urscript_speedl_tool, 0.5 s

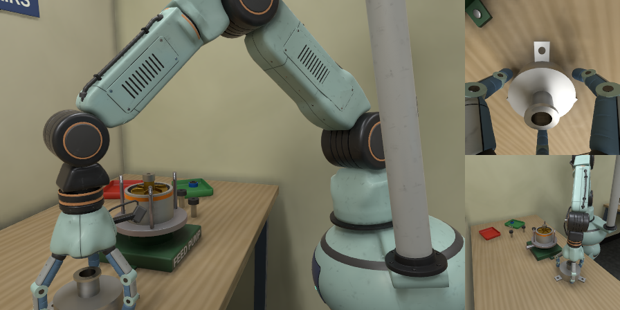R -215 329 491, 0 100 0, 26 0 -97, 107, tips 0 -61 147, 53 31 147, -53 31 146. Base. Camera 356, 0 20 98, 100 0 0

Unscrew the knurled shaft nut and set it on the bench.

speedl(in_tool([0.001, 0.000, -0.123, 0.00, 0.00, 0.32]), a=5)
rq_move(63)
set_thumb([0.000, 0.000, 0.000])
set_index([0.000, 0.000, 0.000])
set_middle([0.000, 0.000, 0.000])
set_base([0.000, 0.000, 0.000])
